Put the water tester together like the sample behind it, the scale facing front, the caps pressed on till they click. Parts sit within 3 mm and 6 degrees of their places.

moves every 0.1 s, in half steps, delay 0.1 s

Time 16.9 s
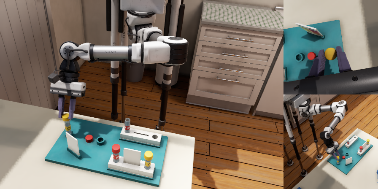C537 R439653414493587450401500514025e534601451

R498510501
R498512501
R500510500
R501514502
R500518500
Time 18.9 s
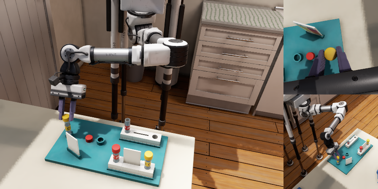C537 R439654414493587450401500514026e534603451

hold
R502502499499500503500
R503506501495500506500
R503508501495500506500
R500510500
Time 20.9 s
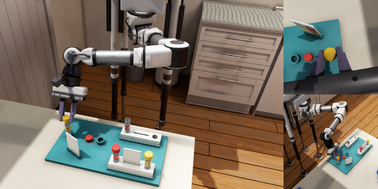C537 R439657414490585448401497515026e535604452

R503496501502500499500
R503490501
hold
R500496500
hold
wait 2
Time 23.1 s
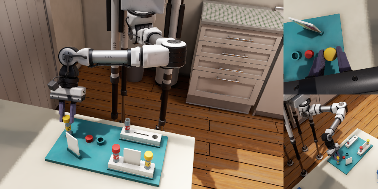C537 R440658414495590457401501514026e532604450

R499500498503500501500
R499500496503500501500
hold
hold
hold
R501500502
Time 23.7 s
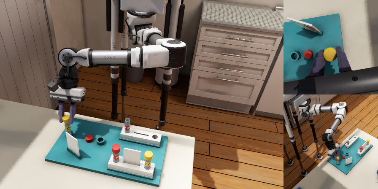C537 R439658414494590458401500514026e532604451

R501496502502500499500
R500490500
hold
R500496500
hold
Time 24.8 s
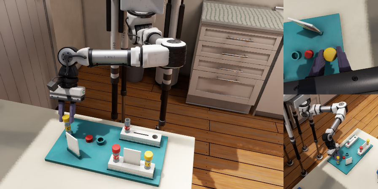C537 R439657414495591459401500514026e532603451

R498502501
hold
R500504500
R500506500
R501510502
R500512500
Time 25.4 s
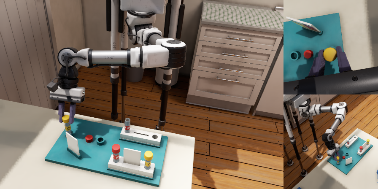C537 R439658414495591459401500514026e532604450

R500508500
R500504500
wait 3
R500502500
R500506500
R500512500
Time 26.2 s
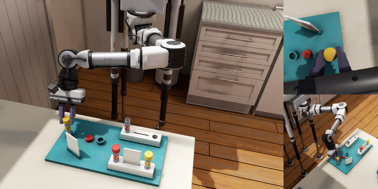C537 R439660414494591458401500514026e532604450

R500516500
R502520499
R502524499
R502528499
R503530501
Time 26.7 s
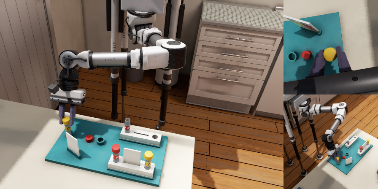C537 R439660414494590457401500514026e532605450

R501532502
R499504498502500499500
hold
R499504498
hold
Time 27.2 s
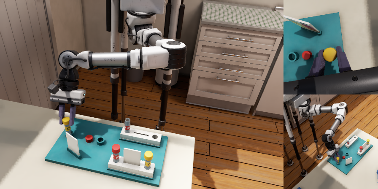C537 R439660414494590457401500514025e532604450

hold
R500504500502500499500
R500500500
R501482502504500499500
R504462501
R527458498
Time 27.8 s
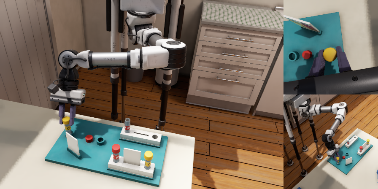C537 R439659414494591458401500514025e532604450

R555470493
R584482488
R600486485
R608488485e591506549
R608490485e590514553
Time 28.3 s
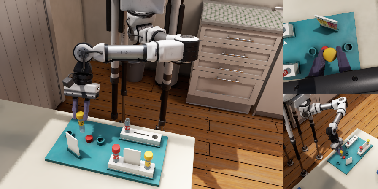C537 R455652412494591459401500514025e547601458

R611494486
R612496488
R610496490
R610498490
R609500493499500498500
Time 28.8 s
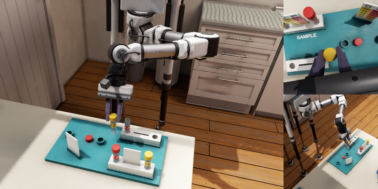C537 R485650409494591459401500514025e569604474

R610500497
R606502502
R600504504e545522570
R579508504e534524556
R556510505
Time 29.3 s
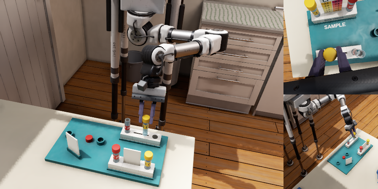C537 R511650409495591459401501514025e583608493

R528506504
hold
hold
hold
hold
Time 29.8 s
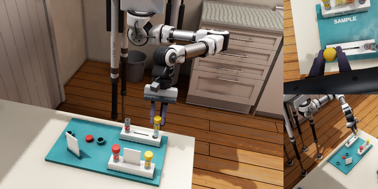C537 R521652410495591459401501514025e586610499

R498502501498500501500
R497504499497502503500
R497508499
R499510498499500503500
R500510500
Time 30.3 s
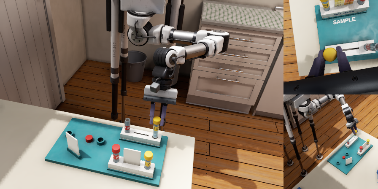C537 R520653410494590457401500515025e587611499

R500510500
R500510500
R500512500
R500512500
R500510500
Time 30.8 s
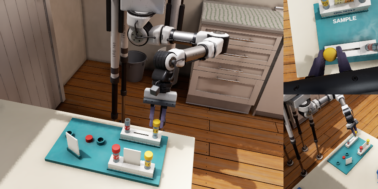C537 R520655410493590457401500515025e587613499

R500510500
R500512500
R500512500
R500510500
R500508500
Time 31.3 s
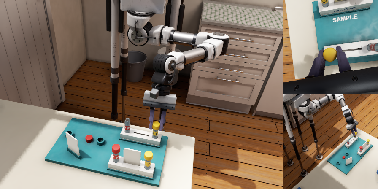C537 R520659410493590457401500514025e587614499

hold
hold
R500500500
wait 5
R500502500500500500517
hold
hold
hold
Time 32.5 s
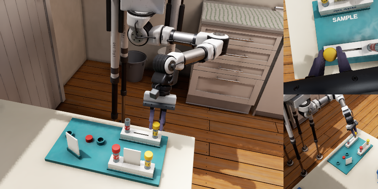C537 R520659410493590457401500514025e587614500

hold
hold
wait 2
R500472500
R500446500
R490432501500492500500
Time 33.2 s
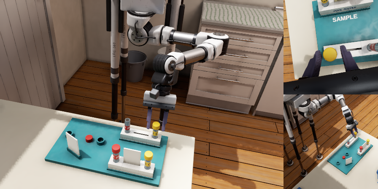C537 R520657410493590457401500514042e587613500

R475438500500484500500
R446456500498476501500
R418478501497470499500
R404500501497466499500
R402514502497466499500
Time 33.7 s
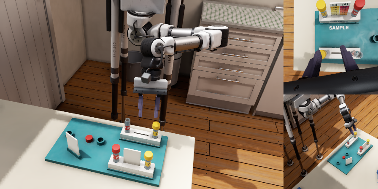C537 R510644410500590455400500498042e581602491

R404526503498466501500e425480415
R404530503498464501500e416490413
R407536504498464501500e408498416
R409540504497464499500e404504421
R411546505497466499500
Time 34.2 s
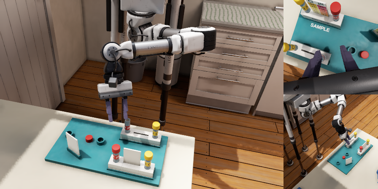C537 R484650410515589456406500467042e560596468

R413550504497466499500
R422552504497466499500
R430552505498470501500
R451548503500476500500
R471540503500482500500
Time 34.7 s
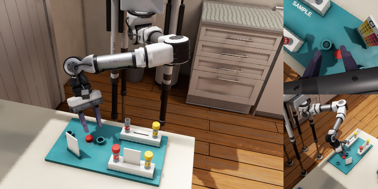C537 R462663411529587461420500440042e533601451

R488522502
R496508501
R500500500500500500500
hold
R501502497
R505512494
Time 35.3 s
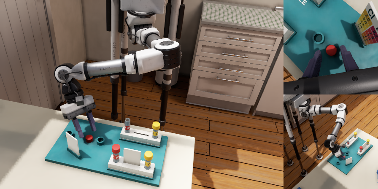C537 R458669411533587464426500433042e527604449

R509522489
R508528491
R503526497
R500514500
hold
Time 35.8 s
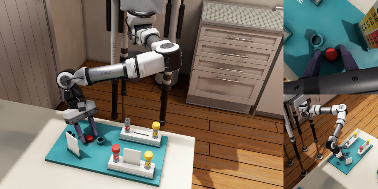C537 R460674410533587464426500433042e528607449

R500500500
R500500500500500500460
R500500500500500500460
R500500500500500500460
R500500500500500500466
hold
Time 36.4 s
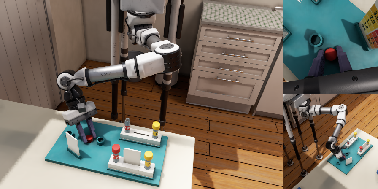C537 R460674410533587464426500433026e528607449

hold
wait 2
R504480501500504500500
R511460503500508500500e524484509
R531444505500518500500
R552440507500526500500
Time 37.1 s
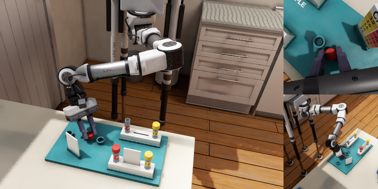C537 R461669410531587462423500437026e530605450

R568438508500530500500
R573442511500530500500
R575448512500530500500
R577454511500532500500
R577464511499530498500
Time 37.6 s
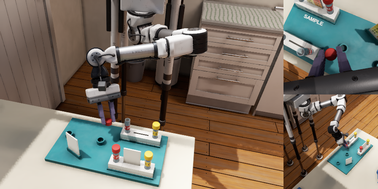C537 R480654413519587455408500460026e552596462

R571474511499526498500
R555492508500520500500e557512553
R537506505502514499500e541520535
R518508503500508500500
R504504501500502500500
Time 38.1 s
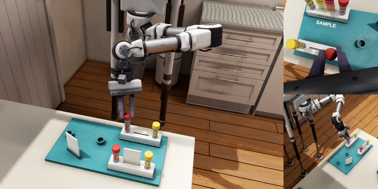C537 R494650415511587452402500478026e571596478

R500500500
hold
hold
R502504499
R501508497
R500510500
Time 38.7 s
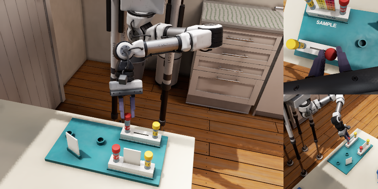C537 R495651415511587452402500479026e571597479

R500510500500502500500
R500508500
R500508500
R500508500
R500508500
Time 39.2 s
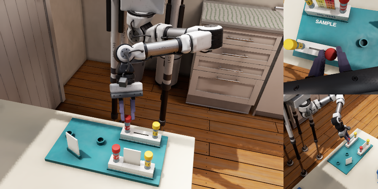C537 R495653415510587452402500480026e572598479

hold
R500502500
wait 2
R500502500
R500506500
R500512500
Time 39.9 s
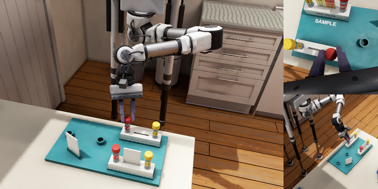C537 R495654415510587452402500480026e572599479

R500516500
R500520500
R500524500
R500528500504500501500
R500532500
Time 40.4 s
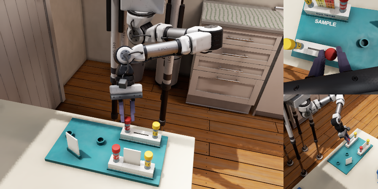C537 R495655415510586450402500480026e572599479

R502532499
hold
hold
hold
R500512500
R500504500504500501516
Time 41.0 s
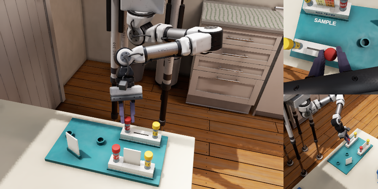C537 R495656415510587451402500480026e572600479

R500502500
R500502500
hold
hold
hold
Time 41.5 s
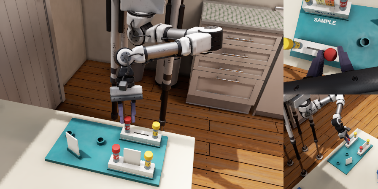C537 R495656415510587452402500480038e572600479

hold
hold
R502472499
R497446499500498500500
R483438493500488500500
R461448483499478498500
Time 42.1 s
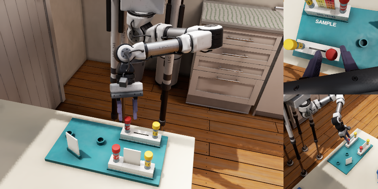C537 R495651415510587453402500479042e571597479

R434464470497470499500
R415482464497466499477
R406496460497462499500e382490418
R404506461497462499500
R404514461497462499500
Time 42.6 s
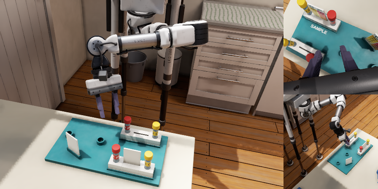C537 R477643407523587456411500454042e549589463

R406518462497462499500
R409520464498464501500
R416522468498468501500
R435522474497474499500
R455520483497480499500
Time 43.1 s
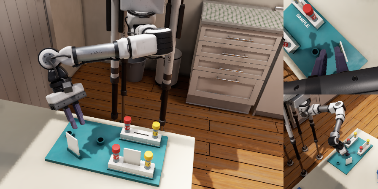C537 R453647398537586466432500427019e516593449

R478512490
hold
hold
R500500500
R502504499
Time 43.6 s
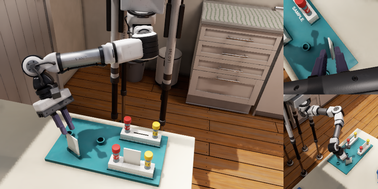C537 R447650395541586468439500421019e507595448

R510520493501500502500
R519536486
R517544486
R508540493
R504524499
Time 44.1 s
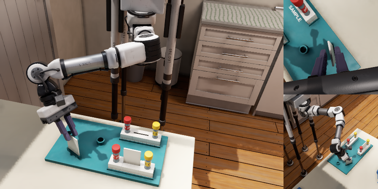C537 R450656393540586468439500421019e509598447

R502508499
hold
R500500500500500500481
hold
hold
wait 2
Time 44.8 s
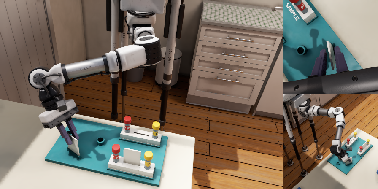C537 R450659393540586468439500421018e509600447

hold
hold
hold
R500478500
R503458501
R518458505500496500500
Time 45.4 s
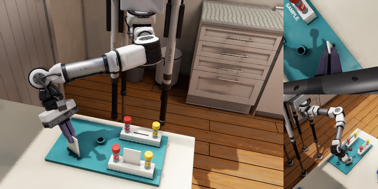C537 R450658393540586468439500421003e509599447

R541472510500490500500e535490506
R570482516500486500500
R593486521502482499500
R601488523502480499500
R602490524500478500500
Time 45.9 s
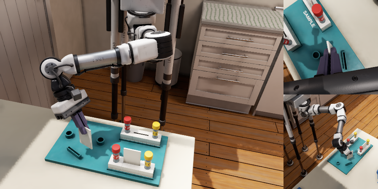C537 R461651396542586471445499417003e521595450

R602492524500478500500
R602494524502480499500
R601496527502480499500
R599498529500480500500
R592498534500480500500e571500540
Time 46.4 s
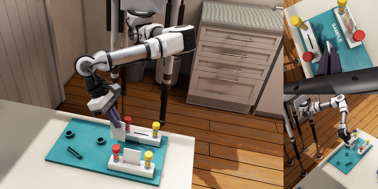C537 R488648402547586480461499408003e542591458

R583500537502482499500
R558508536502484499500
R531512532500488500500
R510510520
hold
